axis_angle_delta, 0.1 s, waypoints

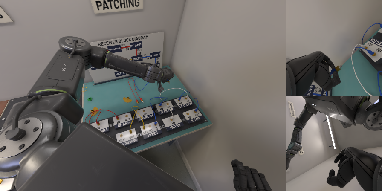R 277 -187 1086, 91 42 8, -24 35 91, 12, tips 14 22 90, 14 57 91, 5 36 63, -8 34 55, -18 33 50. L 586 125 995, 39 5 -92, -78 55 -30, 1, tips 15 -29 89, 15 -47 91, 5 -38 52, -8 -36 47, -18 -35 43. Base. Head 29 53. Camera 117 36 1447, 53 29 -80, 48 -88 0

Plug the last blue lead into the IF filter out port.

right position: 0.0 -0.1 0.0; rotation: 0.09 -0.92 -0.38 0.3; gripper: 1.3; thumb: 0.0 -0.1 0.0; index: 0.0 0.0 0.0; middle: 0.0 0.0 0.0; ring: 0.0 0.0 -0.1; little: 0.0 0.1 -0.2
left position: -2.5 -2.7 0.3; rotation: 0.85 -0.05 -0.52 12.1; gripper: 0.0; thumb: 0.2 -1.2 -0.6; index: 0.3 1.4 -0.9; middle: 0.0 0.0 0.0; ring: 0.0 0.1 0.1; little: 0.1 0.2 0.2
base: 0.0 0.0 0.0
head: -0.2 0.0
